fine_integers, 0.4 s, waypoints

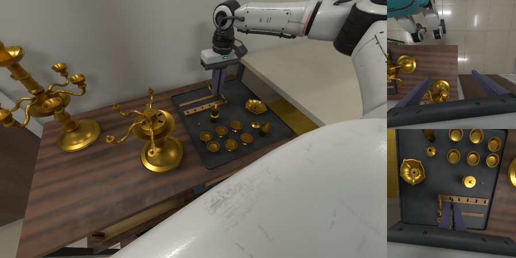R 517 -388 79, 0 0 -100, 20 98 0, 7. L 450 260 324, 0 0 -100, 0 100 0, 128. Base. Head -32 52. Camera 134 -40 476, 53 -33 -78, -53 -85 0
51682,-38788,7906,3083,31244,-13,692,44964,26001,32382,-30,31412,-8,12800,0,0,0,-5585,9004

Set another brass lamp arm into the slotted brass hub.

49626,-34178,13171,8871,30164,-100,0,44984,26022,32360,-33,31410,-9,12800,5,-1,-1,-5568,9005
